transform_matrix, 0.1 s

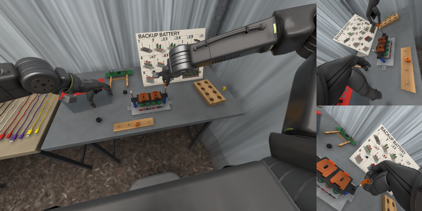R 511 -128 160, 5 -2 -100, 100 0 5, 7, tips 13 30 104, 20 51 105, 5 49 105, -9 36 47, -18 35 43. L 464 160 157, 0 0 -100, -71 71 0, 68, tips 12 1 104, 20 -80 106, 5 -80 105, -9 -34 55, -18 -33 50. Base. Camera 126 -14 507, 59 -12 -80, -19 -98 0
right matrix: -0.001 0.999 0.054 0.511 1.000 0.002 -0.019 -0.128 -0.019 0.054 -0.998 0.160; gripper: 0.007; thumb: 0.013 0.030 0.104; index: 0.020 0.051 0.105; middle: 0.005 0.049 0.105; ring: -0.009 0.036 0.047; little: -0.018 0.035 0.043
left matrix: -0.708 -0.706 -0.002 0.464 -0.706 0.708 -0.002 0.160 0.003 0.000 -1.000 0.157; gripper: 0.068; thumb: 0.012 0.001 0.104; index: 0.020 -0.080 0.106; middle: 0.005 -0.080 0.105; ring: -0.009 -0.034 0.055; little: -0.018 -0.033 0.050
base: 0.000 0.000 0.000

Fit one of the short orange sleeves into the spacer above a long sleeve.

right matrix: 0.000 0.999 0.053 0.511 1.000 0.001 -0.019 -0.128 -0.019 0.053 -0.998 0.143; gripper: 0.000; thumb: 0.014 0.045 0.098; index: 0.018 0.042 0.102; middle: 0.004 0.042 0.101; ring: -0.008 0.035 0.047
left matrix: -0.708 -0.706 -0.002 0.464 -0.706 0.708 -0.002 0.159 0.003 0.000 -1.000 0.157; index: 0.020 -0.079 0.106; little: -0.018 -0.033 0.049
